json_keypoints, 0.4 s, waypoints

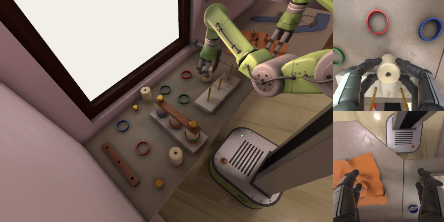R 233 -202 138, 0 0 -100, 0 100 0, 126, tips 18 -74 147, 18 74 147, -18 74 147, -18 -74 147. L 422 52 65, 1 0 -100, 1 -100 0, 28, tips 19 22 146, 18 -22 146, -18 -22 146, -18 21 145. Base. Camera 111 602 603, 45 -37 -81, -72 -69 -9
{"right": {"points": [232.7, -202.4, 258.1, 232.5, -275.4, 138.0, 232.5, -129.3, 138.1], "thumb": [18.4, -73.8, 146.7], "index": [18.4, 73.7, 146.7], "middle": [-18.4, 73.7, 146.7], "ring": [-18.4, -73.7, 146.7]}, "left": {"points": [421.1, 52.1, 184.6, 421.9, 28.0, 64.7, 421.5, 75.8, 64.6], "thumb": [19.1, 22.1, 145.7], "index": [18.4, -21.7, 145.6], "middle": [-18.4, -21.7, 145.6], "ring": [-18.4, 21.1, 145.4]}, "base": [0.0, 0.0, 0.000]}

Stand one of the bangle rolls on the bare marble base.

{"right": {"points": [232.7, -202.4, 258.1, 232.4, -275.4, 138.1, 232.4, -129.3, 138.1]}, "left": {"points": [379.9, 31.6, 263.5, 387.6, 16.8, 143.6, 374.3, 46.7, 143.5], "thumb": [18.2, 6.1, 139.7], "index": [18.4, 0.3, 136.6], "middle": [-18.4, 0.3, 136.5], "ring": [-18.4, 0.1, 137.4]}}
